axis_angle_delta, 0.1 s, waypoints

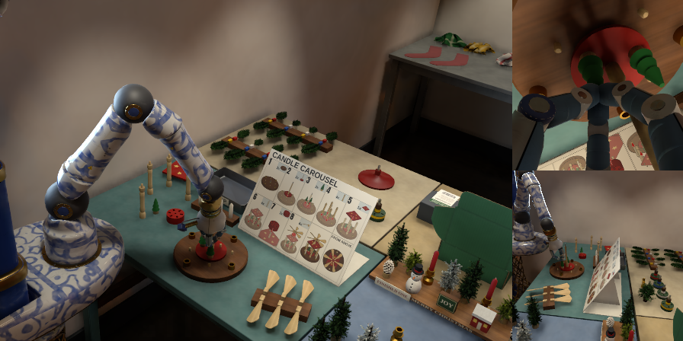R 404 -211 843, 25 16 -96, 79 54 30, 0, tips 0 -5 146, 5 4 146, -5 4 146. Base. Camera -660 -1124 1937, 70 50 -51, 62 -78 9

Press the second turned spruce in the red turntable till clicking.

position: 0.1 0.2 -0.1; rotation: 0.21 0.98 0.07 0.9; thumb: 0.0 0.5 -0.2; index: -0.8 -0.6 -0.3; middle: 0.8 -0.5 -0.3
base: 0.1 0.1 0.0
